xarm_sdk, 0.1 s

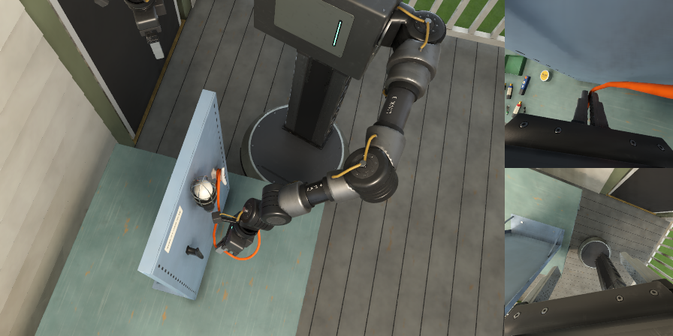R 399 -299 1355, -5 -2 -100, -67 -74 5, 110. L 708 73 989, 49 -31 -82, -87 -26 -42, 6. Camera 861 269 2233, -31 -19 -93, -53 85 0
right.set_servo_cartesian([399.0, -299.4, 1354.7, 177.3, 1.6, -42.6])
right.set_gripper_position(850)
left.set_servo_cartesian([708.1, 72.7, 988.8, -152.7, -23.4, -84.9])
left.set_gripper_position(46)

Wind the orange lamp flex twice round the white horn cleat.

right.set_servo_cartesian([399.8, -299.1, 1355.0, 177.3, 1.6, -42.6])
left.set_servo_cartesian([700.1, 67.7, 981.0, -153.3, -23.8, -84.4])
left.set_gripper_position(0)
